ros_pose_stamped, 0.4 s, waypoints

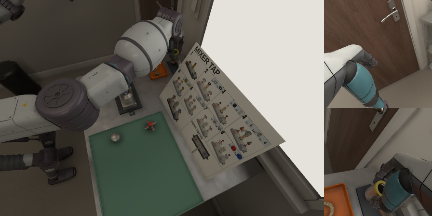R 1038 -36 78, 3 -7 -100, 78 63 -2, 32, tips 21 31 153, 34 83 154, 9 84 154. L 706 475 203, 0 0 -100, -100 0 0, 119, tips 22 14 152, 30 -130 154, 6 -130 154. Base. Camera 691 -611 618, 23 47 -85, 91 -41 2
right_pose: {position: {x: 1.0380, y: -0.0360, z: 0.0783}, orientation: {x: 0.429, y: 0.902, z: -0.026, w: 0.028}}
right_gripper: {position: 0.0320}
right_thumb: {thumb_x: 0.0211, thumb_y: 0.0312, thumb_z: 0.1529}
right_index: {index_x: 0.0340, index_y: 0.0832, index_z: 0.1542}
right_middle: {middle_x: 0.0090, middle_y: 0.0840, middle_z: 0.1541}
left_pose: {position: {x: 0.7059, y: 0.4751, z: 0.2034}, orientation: {x: 0.707, y: -0.707, z: 0.000, w: 0.001}}
left_gripper: {position: 0.1190}
left_thumb: {thumb_x: 0.0215, thumb_y: 0.0137, thumb_z: 0.1519}
left_index: {index_x: 0.0299, index_y: -0.1297, index_z: 0.1536}
left_middle: {middle_x: 0.0058, middle_y: -0.1302, middle_z: 0.1545}
base: {forward: 0.0000, left: 0.0000, turn_left: 0.000}

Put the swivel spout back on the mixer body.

right_pose: {position: {x: 1.0380, y: -0.0365, z: 0.0885}, orientation: {x: 0.430, y: 0.902, z: -0.028, w: 0.029}}
right_gripper: {position: 0.0172}
right_thumb: {thumb_x: 0.0244, thumb_y: 0.0653, thumb_z: 0.1416}
right_index: {index_x: 0.0319, index_y: 0.0659, index_z: 0.1492}
right_middle: {middle_x: 0.0082, middle_y: 0.0671, middle_z: 0.1474}
left_pose: {position: {x: 0.7057, y: 0.4751, z: 0.2035}, orientation: {x: 0.707, y: -0.707, z: 0.000, w: 0.001}}
base: {forward: 0.0000, left: 0.0002, turn_left: 0.000}
